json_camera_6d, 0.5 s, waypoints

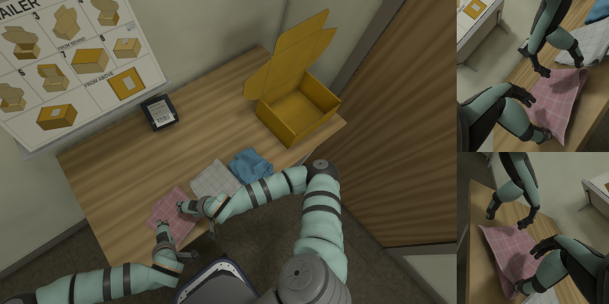R -129 209 820, -8 41 91, -95 -30 4, 54, tips 13 6 105, 18 73 105, 3 73 105. L -196 276 786, -5 38 92, 44 84 -32, 54, tips 13 -6 104, 18 -72 106, 3 -73 105. Base. Camera 897, 3 -42 -91
{"right": {"position": [-0.129, 0.209, 0.820], "rotation": [-0.287, 0.862, -0.417, -0.954, -0.296, 0.045], "gripper": 0.054, "thumb": [0.013, 0.006, 0.105], "index": [0.018, 0.073, 0.105], "middle": [0.003, 0.073, 0.105]}, "left": {"position": [-0.196, 0.276, 0.786], "rotation": [0.895, -0.394, 0.209, 0.443, 0.838, -0.318], "gripper": 0.054, "thumb": [0.013, -0.006, 0.104], "index": [0.018, -0.072, 0.106], "middle": [0.003, -0.073, 0.105]}, "base": [0.000, 0.000, 0.000]}

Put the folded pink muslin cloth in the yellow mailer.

{"right": {"position": [-0.157, 0.184, 0.830], "rotation": [-0.309, 0.856, -0.415, -0.950, -0.300, 0.088], "gripper": 0.054, "thumb": [0.013, 0.005, 0.105], "index": [0.018, 0.073, 0.105], "middle": [0.003, 0.073, 0.105]}, "left": {"position": [-0.224, 0.242, 0.801], "rotation": [0.887, -0.406, 0.220, 0.460, 0.817, -0.348], "gripper": 0.054, "thumb": [0.013, -0.005, 0.104], "index": [0.018, -0.072, 0.106], "middle": [0.003, -0.073, 0.105]}, "base": [0.000, 0.000, 0.000]}
